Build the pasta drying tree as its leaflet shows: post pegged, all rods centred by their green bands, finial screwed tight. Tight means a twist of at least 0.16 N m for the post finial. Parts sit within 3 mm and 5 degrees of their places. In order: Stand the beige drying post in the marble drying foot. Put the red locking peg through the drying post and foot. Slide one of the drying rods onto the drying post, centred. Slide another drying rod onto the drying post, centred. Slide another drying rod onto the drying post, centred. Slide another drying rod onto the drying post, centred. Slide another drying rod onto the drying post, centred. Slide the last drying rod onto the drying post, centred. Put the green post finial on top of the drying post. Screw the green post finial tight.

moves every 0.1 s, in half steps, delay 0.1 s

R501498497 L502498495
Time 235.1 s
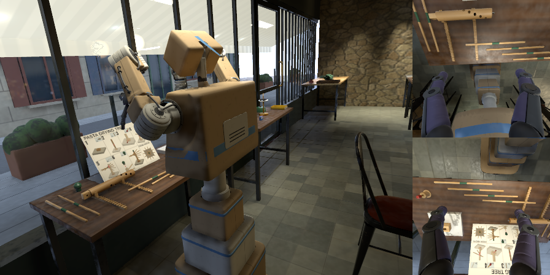C516 R463558592500600500444500417126t500426646i500574647e515486607 L410557544500600500556500583126t500575646i500426647e427488489

hold
hold
L501498497
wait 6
R502492495 L502494495
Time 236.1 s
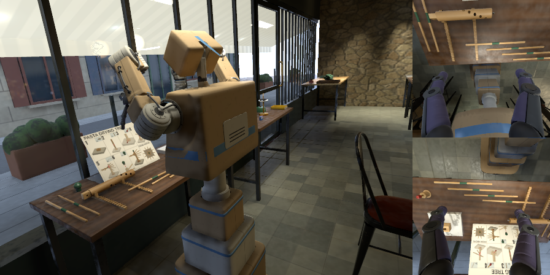C516 R463558592500600500444500417126t500426646i500574647e515486607 L410557544500600500556500583126t500575646i500426647e427488489

R502480495e496484497 L502482495e503480496
R501466497e497468499 L502468495e503460494
R501454497e496458497 L502454495e507450496
R503446496e497454495 L501444497e512450498
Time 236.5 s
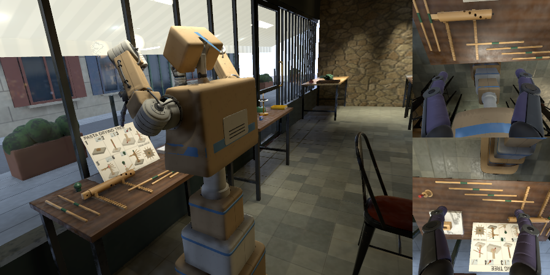C516 R463552592500600500444500417126t500426646i500574647e515483607 L410552544500600500556500583126t500575646i500426647e428484488

R501444497e498452492 L501444497e512452498
R501450497e497458495 L501452497e506456499
R500460496e496462500 L500460496e500462500
R500460496e496460500 L500460496e500460500
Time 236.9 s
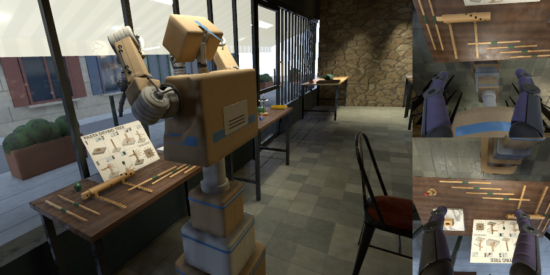C516 R463540592500600500444500417126t500426646i500574647e516470606 L410540544500600500556500583126t500575646i500426647e431470487

R503456496e496460497 L503458496e502458499
R503456496e497460499 L503456496e503458498
R500460496e496462500 L502460495e502460499
R500468496e495466503 L500468496e497462499
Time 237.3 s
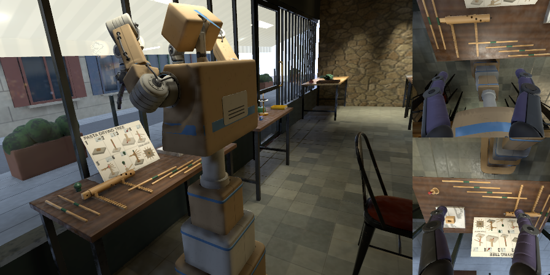C516 R464533592500600500444500417126t500426646i500574647e516463606 L410532544500600500556500583126t500575646i500426647e431462486

R501480497e496478505 L500482496e496474500
hold
hold
L501496497
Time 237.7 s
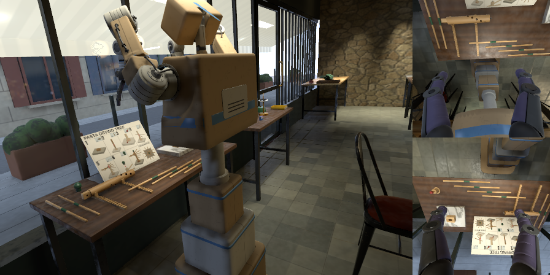C516 R463530592500600500444500417126t500426646i500574647e515458607 L410530544500600500556500583126t500575646i500426647e431456485

R502496495
hold
B500500502
B501500508
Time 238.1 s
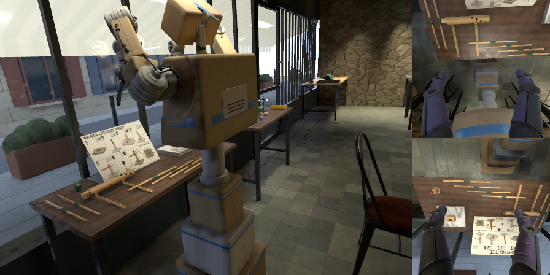C516 R463530592500600500444500417126t500426646i500574647e515458606 L410530544500600500556500583126t500575646i500426647e431456485

B502500515
B503500522
B504501530
B504501538
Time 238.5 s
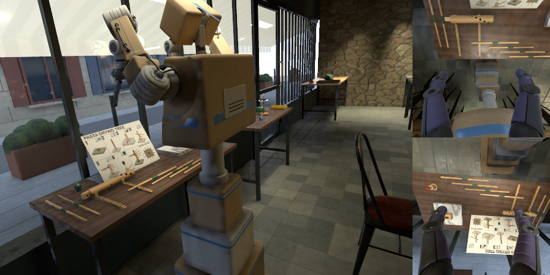C516 R457530590500600500448500414126t500426646i500574647e510458607 L406530539500600500551500586126t500575646i500426647e431456483

B505500544
B506500550
B507501556
B508501561
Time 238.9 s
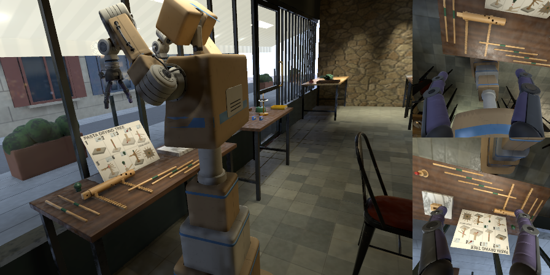C516 R440530583500600500463500407126t500426646i500574647e487458609 L398529524500600500537500593126t500575646i500426647e431456472

B508501566
B508501570
B509501574
B510502577
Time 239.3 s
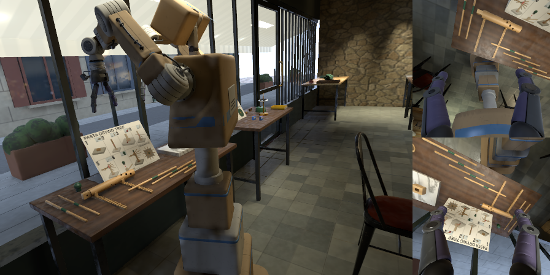C516 R422530572500600500481500402126t500426646i500574647e467458606 L391530506500600500519500598126t500575646i500426647e434456462

B510502579
B510501582
B510501582
B510502584
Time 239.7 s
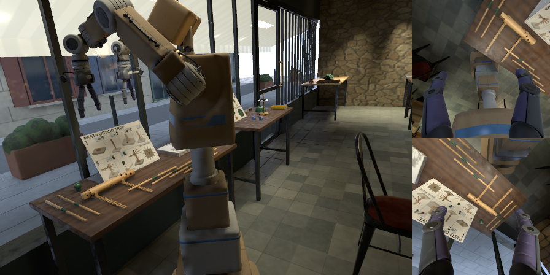C516 R399530549500600500509500400126t500426646i500574647e430458593 L388530478500600500491500600126t500575646i500426647e442456446

B510502581
B510501581
B509501579
B509502574
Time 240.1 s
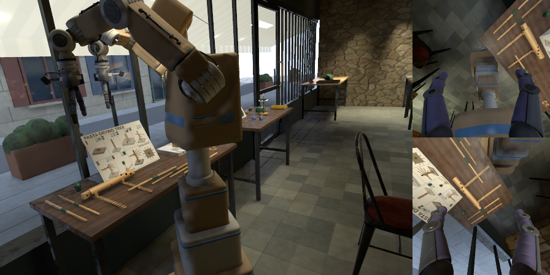C516 R387530527500600500531500405126t500426646i500574647e410458579 L392530455500600500469500595126t500575646i500426647e450456437

B509501571
B508501568
B507501562
B507501559
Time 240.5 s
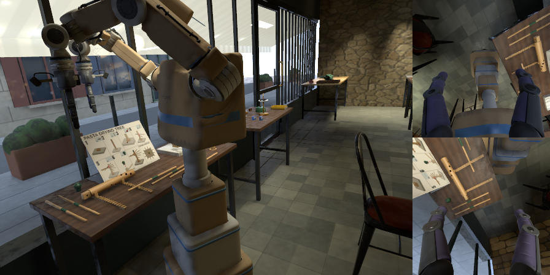C516 R379530504500600500550500414126t500426646i500574647e391458559 L400530434500600500450500586126t500575646i500426647e460456429

B506501552
B506501546
B505500539
B504500532
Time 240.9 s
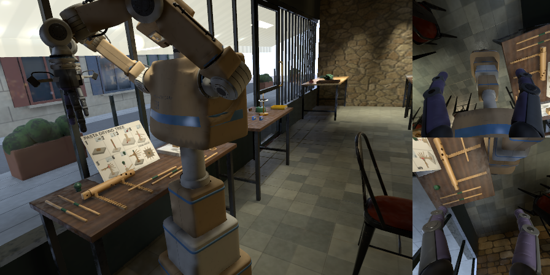C516 R377529486500600500563500422126t500426646i500574647e379458542 L408529421500600500437500578126t500575646i500426647e469456424

B503501525
B502500518
B501500511
hold
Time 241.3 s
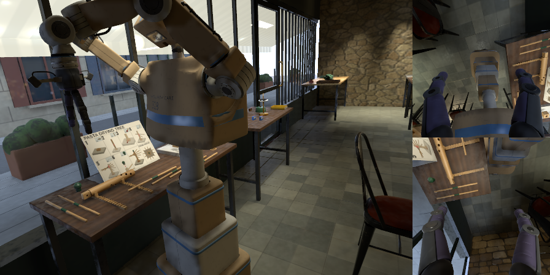C516 R377529478500600500568500427126t500426646i500574647e375458533 L413530415500600500432500573126t500575646i500426647e474456423

hold
R501520502498498501500t500503500i500497500e494506501 Lt500497500i500504500
R495546503497498502500t500512500i500488500e488512507 Lt500488500i500512500
R484572509495496503500e481518515 Lt500488500i500512500
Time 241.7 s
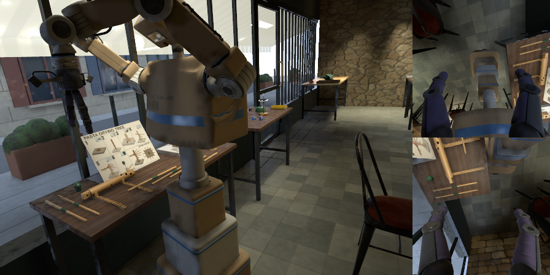C516 R376535478499600499569500428123t500430646i500569647e373459533 L413529415500600500431500573123t500570646i500431647e474456423

R478588517493494504500t500510499i500489499e471532521 Lt500490500i500511500
R475592525491494505500t500507499i500490499 Lt500493500i500511500
R472592532491492508500t500506500i500489500 Lt500494500i500511500
R468592537491492508500t500505500i500488500 Lt500495500i500511500
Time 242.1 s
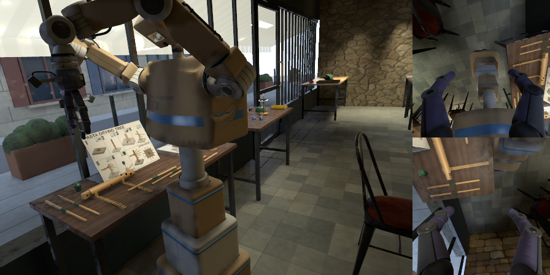C516 R371553482497600495572499431099t500441646i500556646e368465537 L413530415500600500431500573099t500559646i500444647e474456423

R470588540492494507500t500506500i500487500 Lt500494500i500511499
R471588546492494507500t500507500i500488500 Lt500493500i500511495
R472584548492494507500t500508500i500495500e470584556 Lt500492500i500512490
R473584554492494507500t500508500i500495500e477590566 Lt500492499i500513485
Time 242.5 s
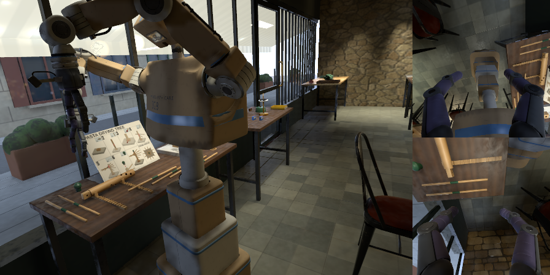C516 R363576492493599488576498435075t500450646i500542647e358485549 L413529415500600500431500573073t500550646i500460642e475456423

R475582558493494508500t500508500e488590573 Lt500492496i500511488
R477580566493494508500t500503500i500499500e503586579 Lt500492493i500510493
R480578571495494507500t500503500i500489499e516578590 Lt500492490i500510498
R486574572495494507500t500504500i500499500e527568588 Lt500488487i500505499
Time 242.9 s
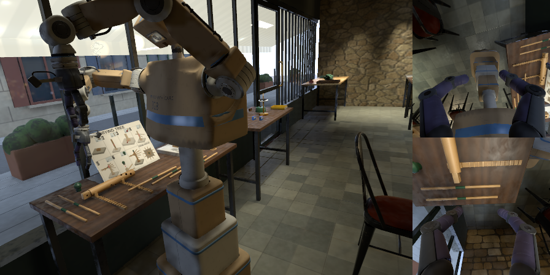C516 R357594506489598483580498439065t500456646i500538646e359503566 L413529415500600500431500573049t500539640i500474631e475456423

R489570575495494507500t500508500i500489499e538554589 Lt500490491i500505500
R496566583494494506500t500503500i500504500 Lt500492495i500505500
R502560586494496506500 Lt500495498
R510554591495496507500t500498500 Lt500495499
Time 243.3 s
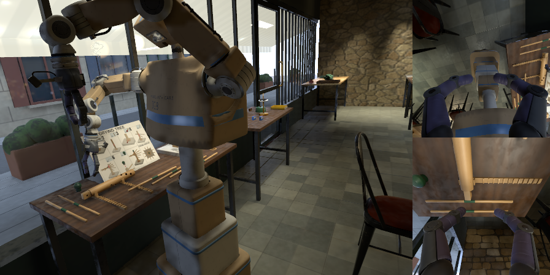C516 R355608521487597479582499442055t500462646i500534646e366511580 L413529415500600500431500573033t500529631i500479631e475456423

R516548594495496507500 Lt500495500
R524540596e559492561 Lt500496499i500502499
R530530591497498502500e551482545 Lt500494498i500507496
R528520574e537482530 Lt500500499i500502499
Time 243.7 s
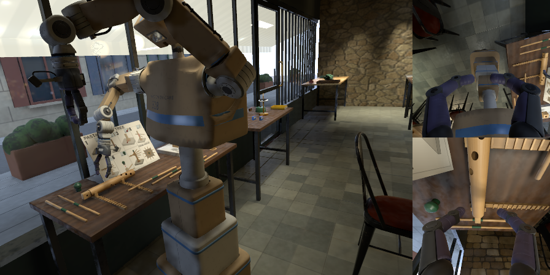C516 R359619542484596476583500444061t500461646i500538646e379512596 L413529415500600500431500573025t500523630i500481630e475456422

R521510554e525486516 Lt500496498i500507497
R514502529e508490507 Lt500499501i500496502
Li500496502
Lt500500502
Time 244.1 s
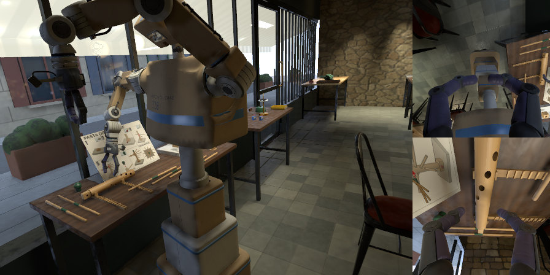C516 R363621551484596475583500445061t500461646i500538646e385509601 L413529415500600500431500573018t500520629i500485629e474456422

hold
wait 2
L507496501
R505496497 L509496500
hold
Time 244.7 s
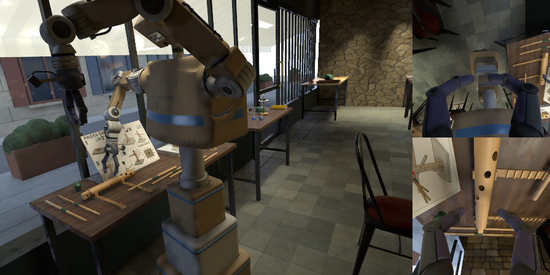C516 R363621551484596475583500445061t500461646i500538646e385509601 L413529415500600500431500573022t500520630i500481630e475456422

L504496500
R503496501
hold
R503500501 L504498500
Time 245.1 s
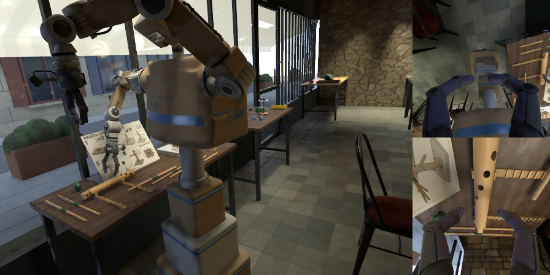C516 R363621551484596475583500445061t500461646i500538646e385508601 L413529415500600500431500573022t500520630i500481630e475456422

R504516500
R507534501
R505536502501502502500
R505530502
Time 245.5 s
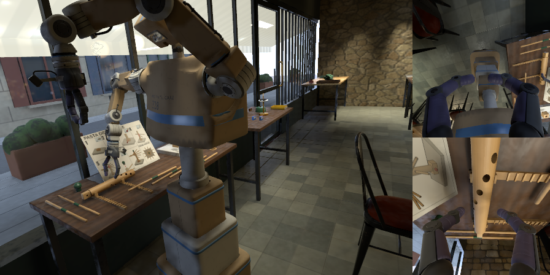C516 R364626551484596475583500445061t500461646i500538646e382510598 L413529415500600500431500573022t500520630i500481630e475456422

R504524500
R503520501500500500500
R503518501
R503518501
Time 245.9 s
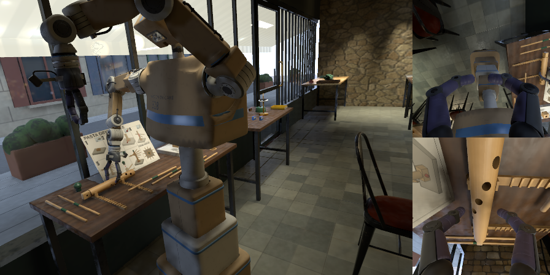C516 R364632551484596476583500444061t500461646i500538646e377514594 L413529415500600500431500573022t500520630i500481630e475456422

R504510500
hold
hold
R502496499t500505500i500495500
hold
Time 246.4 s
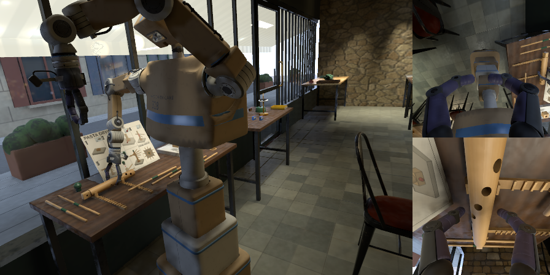C516 R364635551484596476583500444061t500461646i500538646e375516592 L413529415500600500431500573022t500520630i500481630e475456422

Rt500505500
Rt500505500i500496500
Rt500505500i500496500
Rt500505500i500495500
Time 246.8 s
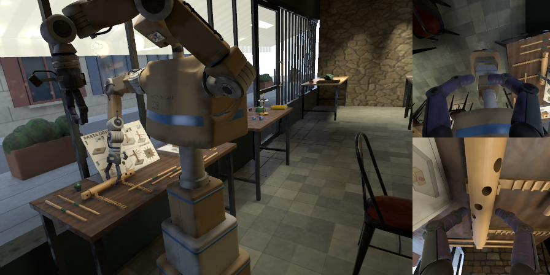C516 R364634551484596476583500444051t500466646i500534646e375516592 L413529415500600500431500573022t500520630i500481630e475456422

Rt500505500i500496500
Rt500505500i500496500
Rt500505500i500496500
Rt500505500i500496500
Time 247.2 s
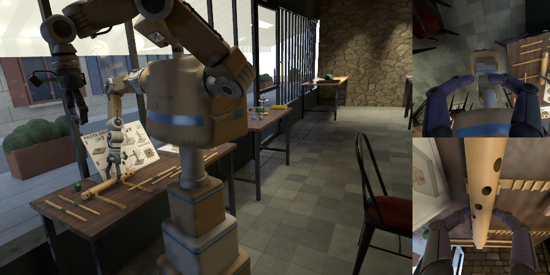C516 R364634551484596476583500444040t500473646i500529646e375516592 L413529415500600500431500573022t500520630i500481630e475456422

Rt500501500i500499500
Rt500509497i500486496
Rt500518493i500472490
Rt500525489i500464484
Rt500524490i500465485
